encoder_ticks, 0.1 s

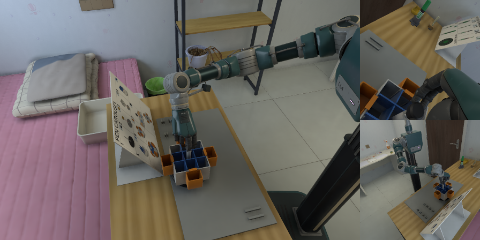R joints 62 15 -56 62 89 -84 -67, 586 41 193, -1 2 -100, -25 97 2, 20, tips 15 27 124, 24 63 126, 6 62 125, -10 43 56, -22 42 51. Torso joints 797. Base. Camera 593 612 884, 3 -71 -71, -100 -2 -2
2756,2215,1415,2757,3059,1097,1282,20,15,27,124,24,63,126,6,62,125,-10,43,56,-22,42,51,797,0,0,2048

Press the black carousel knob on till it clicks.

2749,2213,1414,2752,3055,1103,1276,5,16,46,119,22,52,123,6,53,122,-11,42,56,-21,41,51,797,0,0,2048
